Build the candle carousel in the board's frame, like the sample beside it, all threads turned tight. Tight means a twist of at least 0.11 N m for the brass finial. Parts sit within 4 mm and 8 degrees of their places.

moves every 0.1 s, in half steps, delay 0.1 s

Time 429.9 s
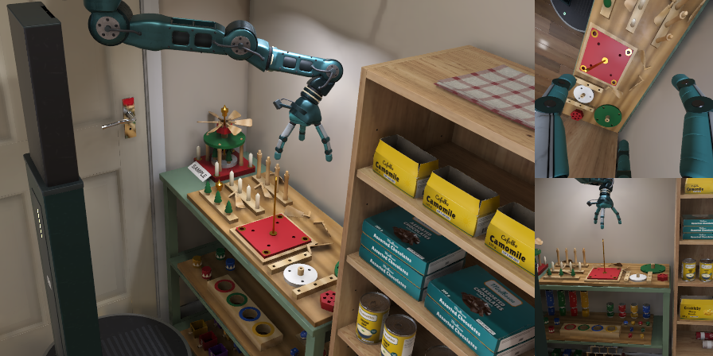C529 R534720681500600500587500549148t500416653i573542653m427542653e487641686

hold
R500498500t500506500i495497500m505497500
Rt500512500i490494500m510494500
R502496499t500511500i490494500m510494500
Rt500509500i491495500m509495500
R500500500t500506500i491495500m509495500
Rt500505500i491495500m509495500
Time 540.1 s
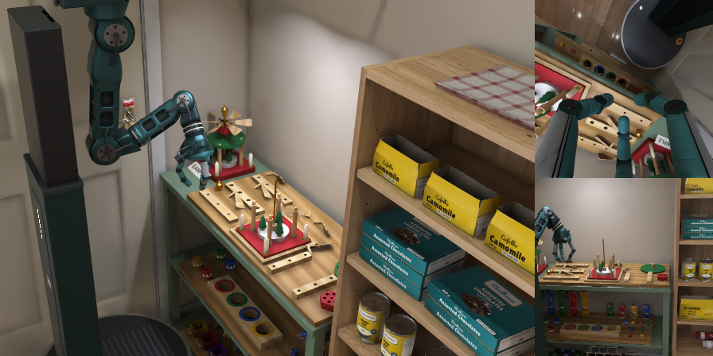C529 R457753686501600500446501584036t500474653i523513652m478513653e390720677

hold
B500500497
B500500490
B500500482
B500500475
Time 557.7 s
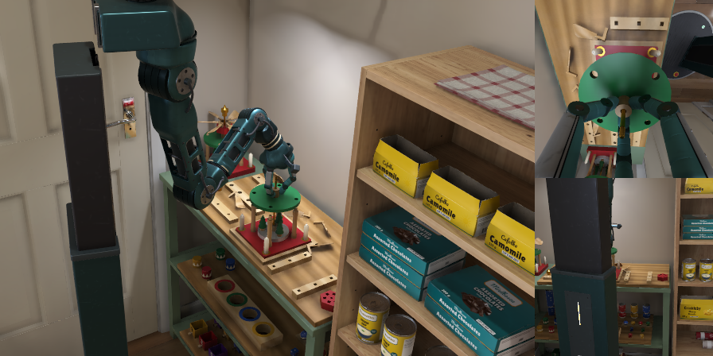C529 R515749670501600505400501494017t500483653i514508652m486508653e461719618

R500524500i482488489m520486487
R500516500i482488489m520486487
R500510500i482488489m520486487
Ri482488489m520486487
Ri483488489m520486487
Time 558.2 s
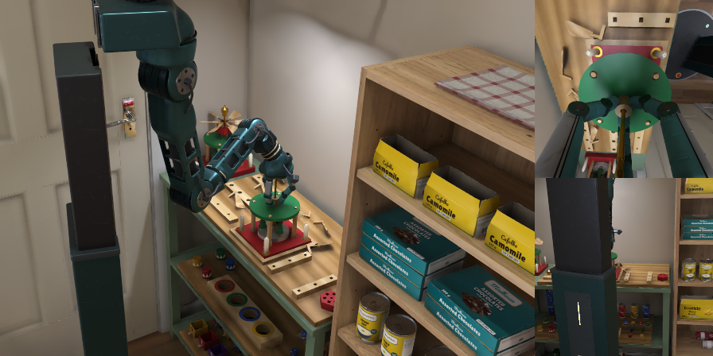C529 R515756670501600505400501494017t500483653i514508652m486508653e459719616

Ri483488489m520486487
Ri483488489m520486487
R500502500t500513494i487491493m515489491
Rt500505498i495497498m505496498
Rt500499500i501500500m499500500
Rt500499500
Rt500498500i501501500m499501500
Ri502501500m498501500
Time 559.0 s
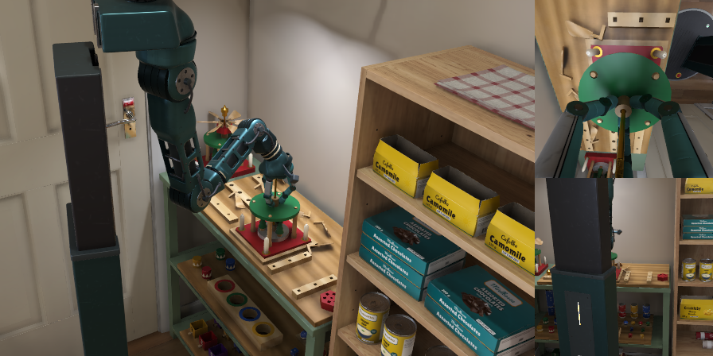C529 R515756670501600505400501494021t500481653i516509652m484509653e459719616

Rt500495499i505503499m494503499
Rt500494499i506504500m494504499
Rt500496500i504502501
Ri502501501m498501500
R500496500
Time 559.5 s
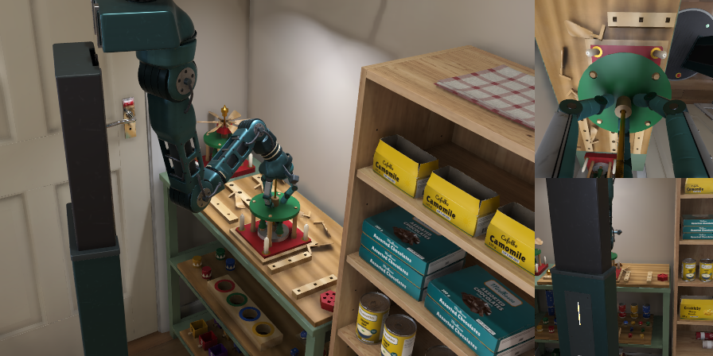C529 R515756670501600505400501494034t500475652i522513652m478513652e459719616

R500480500
R500462500
R500446500
R500440500
R500442500
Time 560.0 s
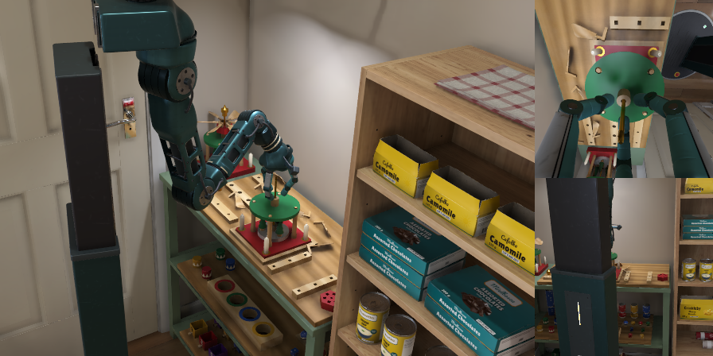C529 R515748670501600505400502494034t500475653i522513652m478513652e460719617

R500450500
R500454500
R502456499
R508454493498506501500
R516458482499514503500t500497500i502501500m498501500
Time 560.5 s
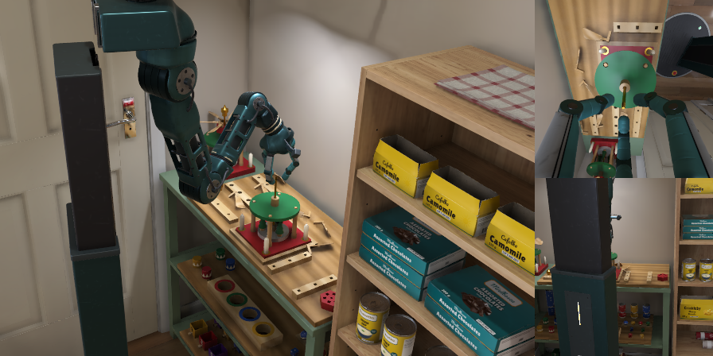C529 R515735670501600505400501494034t500475653i522513652m478513652e464717623

R530478463502530504500t500492500i507504500m493504500
R548502442503546505500t500487500i512507500m489507500
R563526423501562506500t500486500i513507500m488507500
R572540411499574507500m491505500
R574552405497578504500
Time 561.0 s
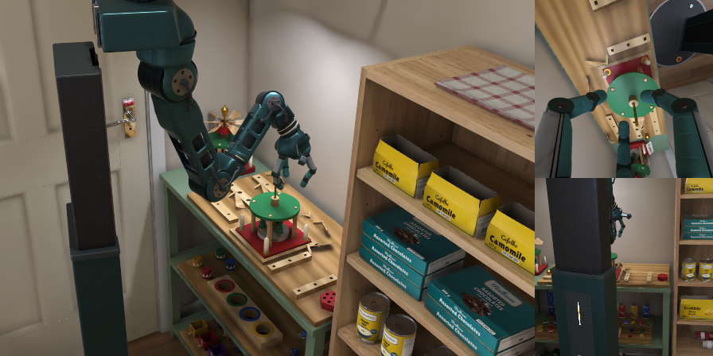C529 R526734656499600506405497532061t500460653i534519653m467519653e471716623

R572560406494578501500
R564566408492578498500
R559570407491578496500
R550576403492580498500
R542576402493580499500
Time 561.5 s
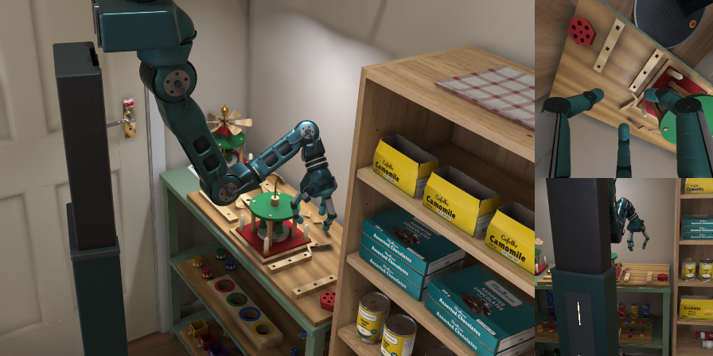C529 R544751631501600502450499587068t500458653i537521653m463521653e478714618

R535574397495580498500
R527572394497580499500
R523576395500580500500
R518576404503576501500
R513568427502562499500
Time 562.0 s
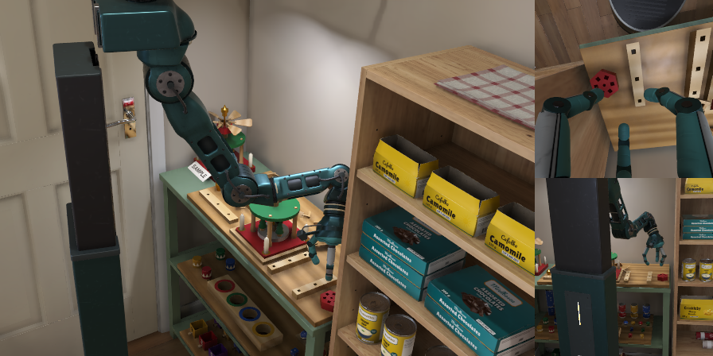C529 R552771605500600499520501598068t500458653i537521653m463521653e489711611

R505556454500542500500
R500534479500522500500
hold
hold
hold
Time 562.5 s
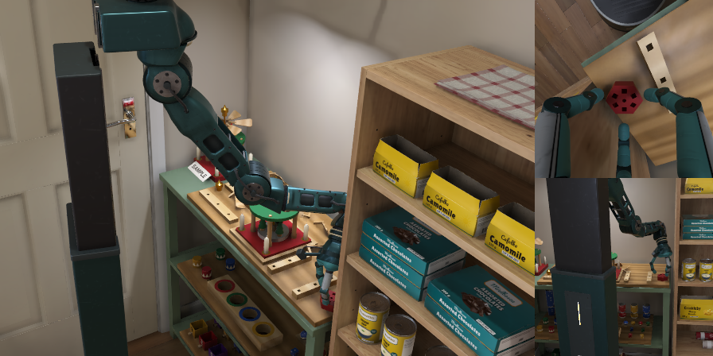C529 R553780596500600500546500589068t500458653i537521653m463521653e498706606

R501520502
R503538501t500503500i497499500m503499500
R503538501t500506500i496497500m504497500
R503526501
R500514500t500506500i495497500m505497500
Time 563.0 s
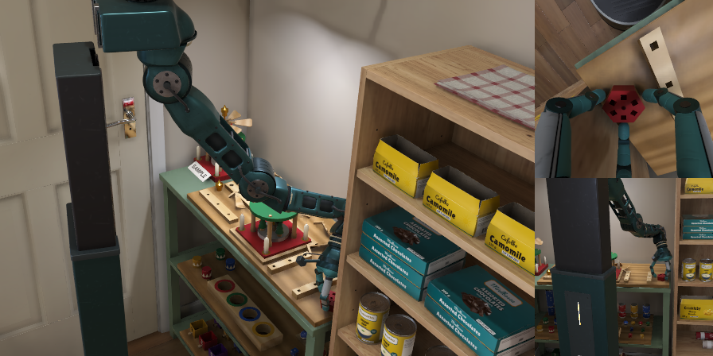C529 R554787596500600500545500589061t500462653i534520653m466520653e501704607

Rt500506500i495497500m505497500
Rt500506500
Rt500500499i500500499m501499500
Rt500510497i488493496m511493496
Rt500519493i477487490m523487490
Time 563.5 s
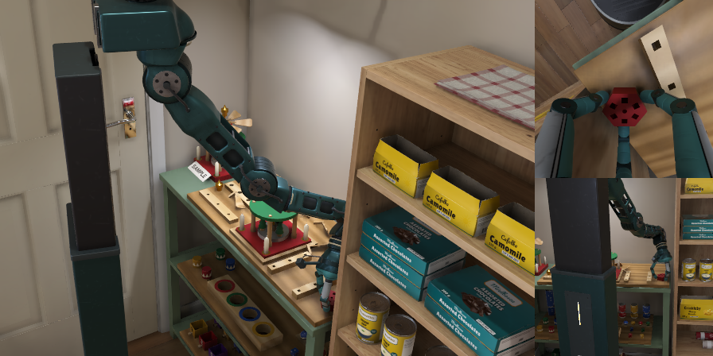C529 R554788596500600500545500589054t500466653i531518653m470518653e502703607

R499496503498498501500t500526489i469482484m530483484
R497476515499486503500i470483485
R495452532497470504500
R488436561497448506500t500524490
R481430587495430512500
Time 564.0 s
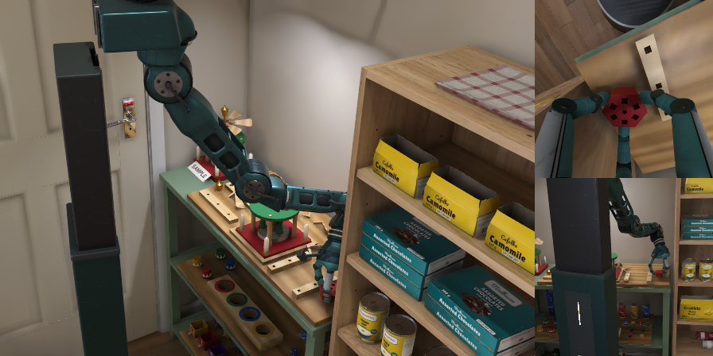C529 R553781601498600498532502595050t500468652i529517652m471517652e498706608

R477424601497420511500
R476420602500418509500
R471416598505418504500
R469410594508418502500
R464408592510416501500
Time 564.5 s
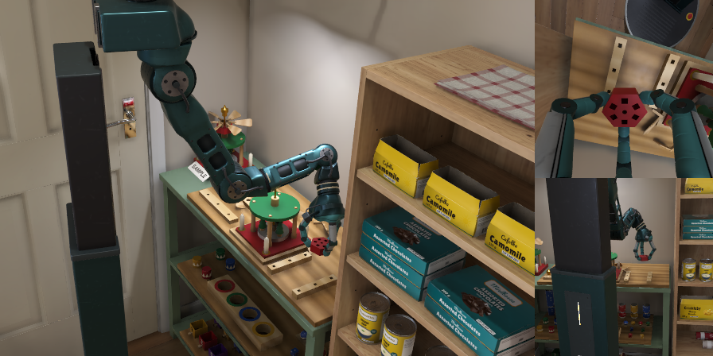C529 R546761626494600495462503592050t500468652i529517652m471517652e484712617

R458410591512418501500
R452414592512418501500
R445420591509418500500
R436428592506416499500
R429438591505418497500
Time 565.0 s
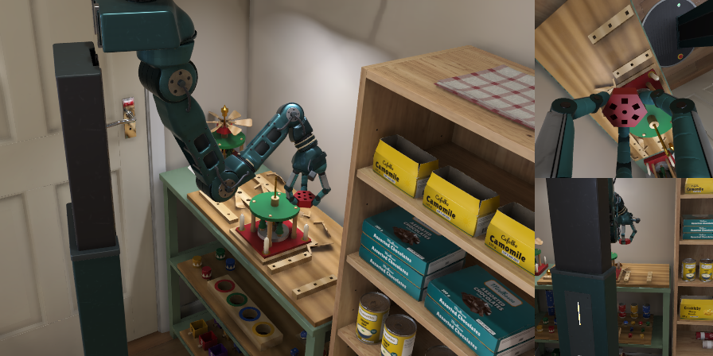C529 R533738650497600500409497542050t500468652i529517652m471517652e476714622

R428452585504424498500
R430466577501432497500
R446484556501450497500
R465498537502466499500
R483506518500482500500
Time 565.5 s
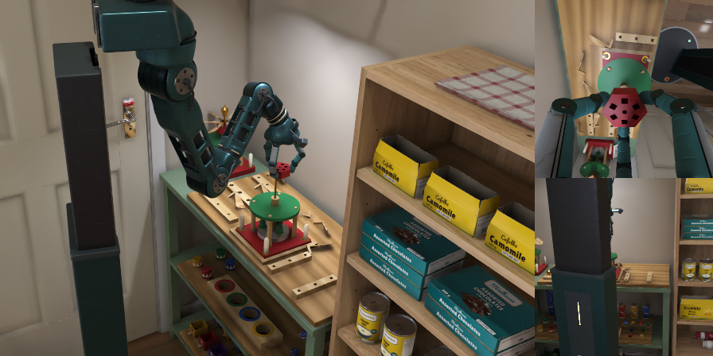C529 R517729668500600500401500484050t500468652i529517652m471517652e469715627

R493508508500492500500
hold
R500502500501500502500
hold
hold
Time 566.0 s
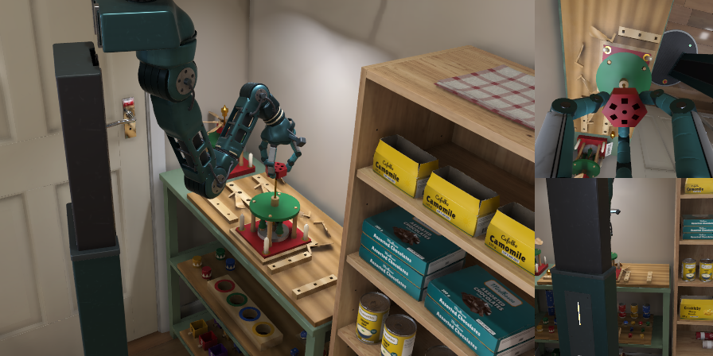C529 R515730670500600500402500478050t500468652i529517652m471517652e468715627

hold
R502508499
R502516499
R500520500
R500520500501500497500
R500520500
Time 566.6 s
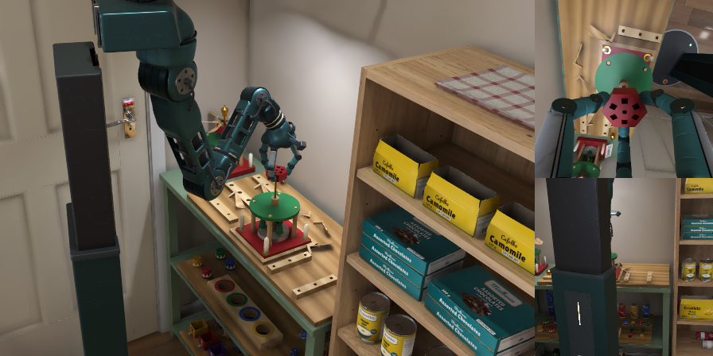C529 R515733670500600500402500478050t500468652i529517652m471517652e467716625

R500518500
R500512500
R500506500
hold
Rm529484485
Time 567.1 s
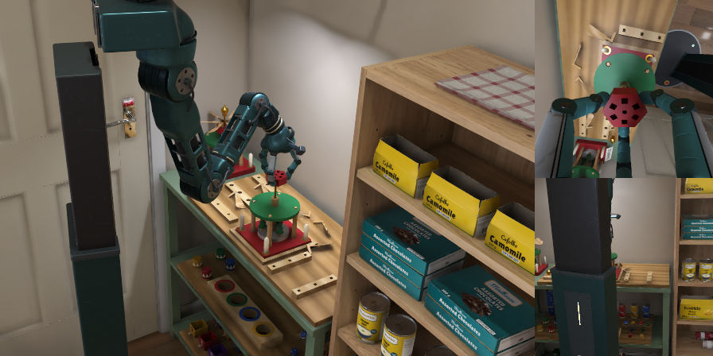C529 R515737670501600500402501478050t500468652i529517652m471517652e465717623

Rm529484485
Rm529484485
R500504500m529484485
R500530500m529484485
R500556500m530485485
R500564500m530485485
R499554498m530485485
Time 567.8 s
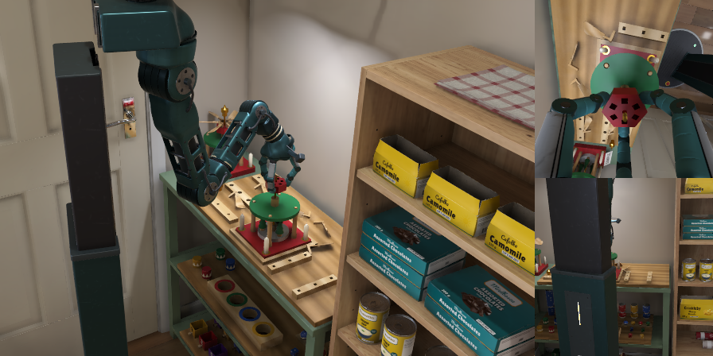C529 R515744670501600500402501478049t500468652i529517652m471517652e463718621

R499534498m530485485
R500518500m530485485
R501508502500500500500m530485485
R500502500m530485485
Rm530485485
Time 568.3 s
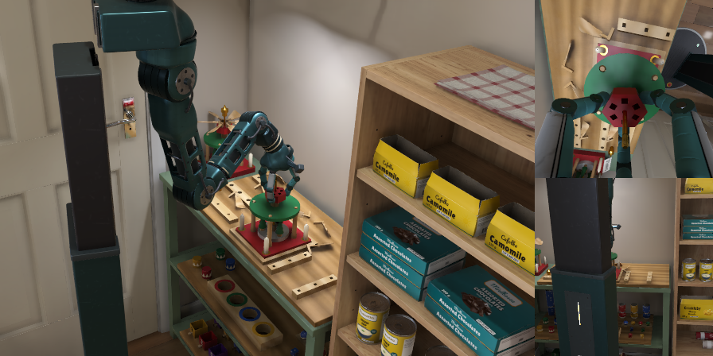C529 R515751670501600500402501478049t500468652i529517652m471517652e461719618

Rm530485485
Rt500518493i477487490m523488490
Rt500506498i492495498m508496498
Rt500499500i501500500m499500500
Rt500499500
Rt500499500i501501500m499501500
Rt500498500i501501500m499501500
Rt500494500i505503500m495503500
Rt500494500i505503500m495503500
Ri503502500
hold
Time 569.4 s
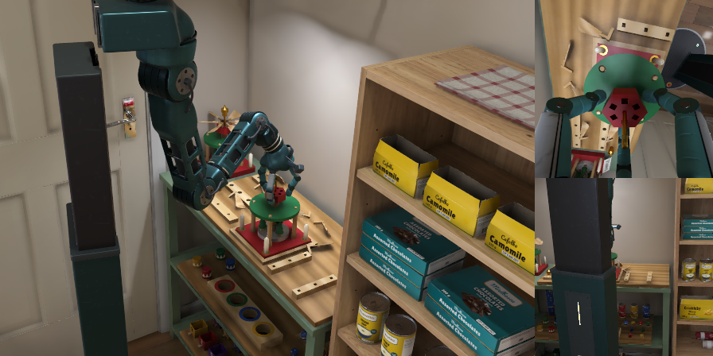C529 R515751670501600500402501478063t500460652i535520652m466520652e461719618

R500498500
R500482500
R500464500
R501448502
R501438502
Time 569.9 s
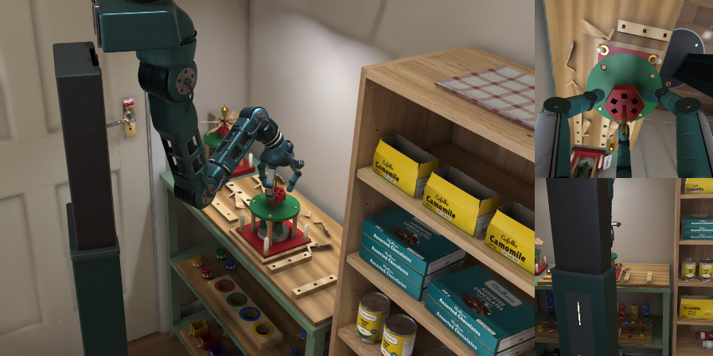C529 R515746670501600500402501478066t500459652i536521652m464521652e462718619

R500430500
R506432499501502502500t500503500i498499500m502499500
R544468497510508506500t500508500i493496500m507496500
R583514494519514510500t500512500i490494500m510494500
R603552485526520511500t500512500i490494500m510494500
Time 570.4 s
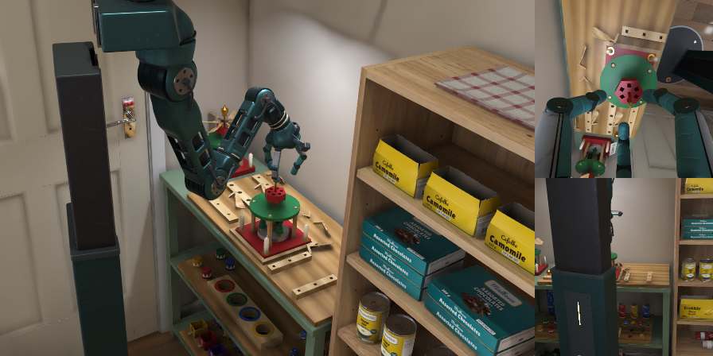C529 R521733670498600505402499482057t500464652i532519652m468519652e468716625

R600572480530524509500t500512500i490494500m510494500
R588586473532530505500t500511500i490494500m510494500
R578594472534534504500t500505500i491495500m509495500
R567604477534538509500t500504500i496498500m504498500
R561610487535542515500t500502499i498499499m502499499
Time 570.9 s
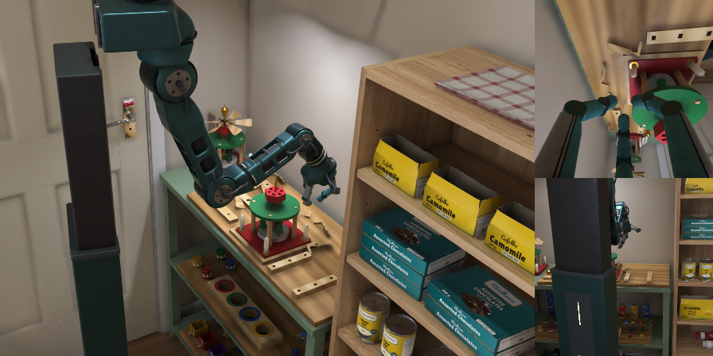C529 R544753665495594532400492505024t500480652i518510652m482510652e474716617

R554614503536546519500t500509497i491495496m509495496
R545610516535546522500t500502499i498499499m502499499
R531588529530542518500t500505498i493496497m507496497
R518560529525534512500t500496502i503502502m497502502
R506532519515520506500
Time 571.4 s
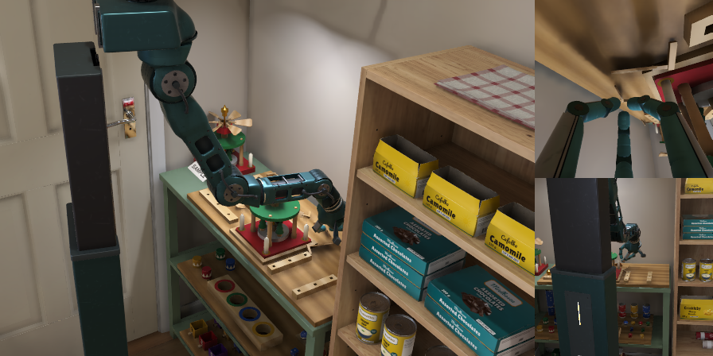C529 R556778669496580560412469536011t500486650i512507650m488507650e482713616

hold
R499502503
hold
R500500500
R501502502
